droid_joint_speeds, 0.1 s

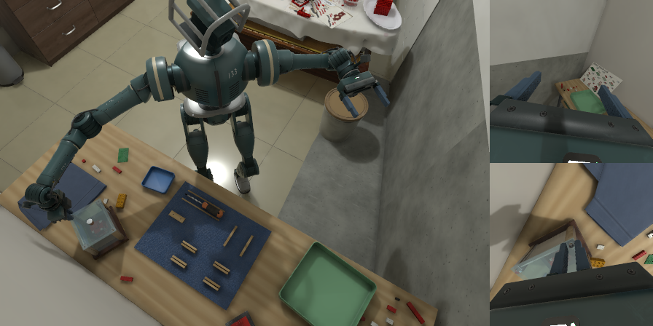R joints 51 70 -38 50 -109 93 58, 413 -666 147, 1 0 -100, -99 -11 -1, 15. L joints -14 77 57 128 56 -64 -143, 441 451 523, 98 16 -13, 16 -99 1, 110. Torso joints 410. Base. Camera 965 -102 1308, -47 12 -88, 23 97 1

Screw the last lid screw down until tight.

[0.00, 0.07, -0.11, 0.08, 0.11, -0.06, -2.15, 0.87, 0.01, -0.01, 0.01, 0.01, 0.01, -0.01, -0.01, 0.00, 0.000, 0.000, 0.000, 0.00]
